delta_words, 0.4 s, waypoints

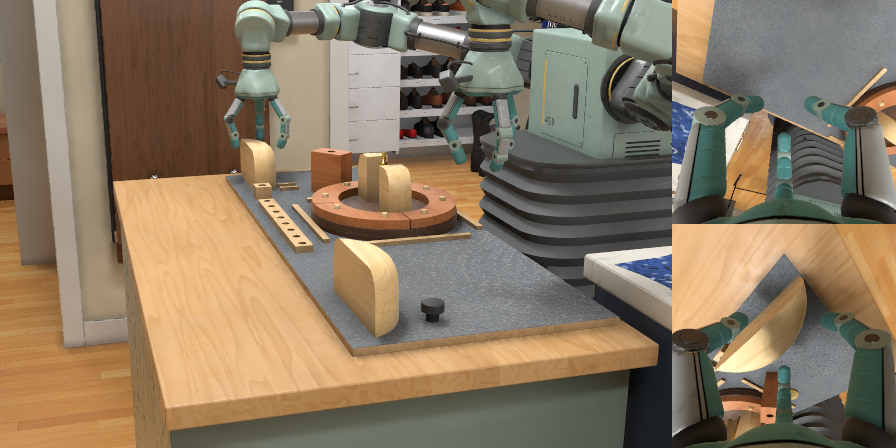R -163 379 1947, 0 100 0, 85 0 52, 90, tips 0 -53 146, 46 27 147, -46 27 147. L 210 280 1306, 0 100 1, -96 0 26, 54, tips 0 35 147, 30 -17 146, -30 -17 147. Base. Camera 479, 0 28 96, 100 0 0

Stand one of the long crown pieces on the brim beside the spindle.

R down 33 tipaway 0 open 1t500500500i500500500m500500500 Lt500499500i500500500m500501500 B500500500
